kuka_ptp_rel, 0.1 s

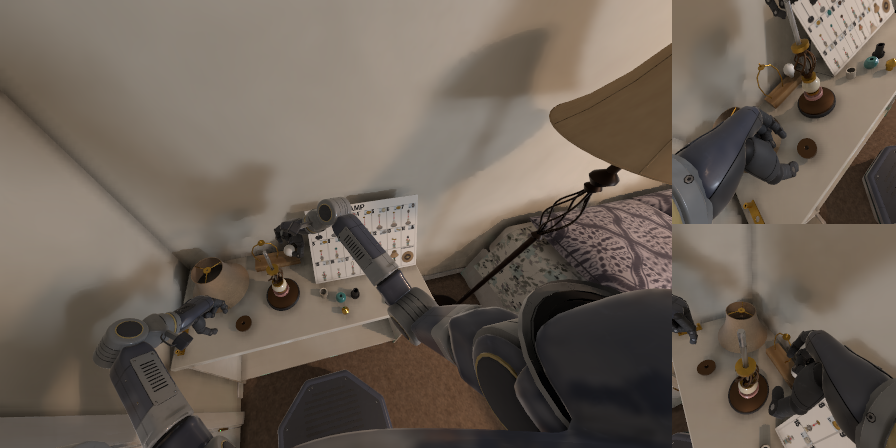R joints 1 31 -25 75 40 -70 -5, 520 44 236, -23 33 -92, 82 57 0, 33, tips 17 14 109, 15 81 111, 7 44 74, -10 40 66, -21 39 60. L joints -3 -1 39 96 38 -85 -57, 383 272 142, -8 -19 -98, -91 42 0, 26, tips 15 -18 124, 15 -76 126, 6 -44 74, -10 -40 66, -21 -39 60. Torso joints 715. Base. Camera 108 -17 832, 62 -15 -77, -23 -97 0

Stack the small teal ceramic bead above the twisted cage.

R: GRIP(59.0)
R: SET_thumb({thumb_x -3.8, thumb_y -10.3, thumb_z 2.0})
R: SET_index({index_x 1.7, index_y 6.9, index_z 1.2})
L: GRIP(26.2)
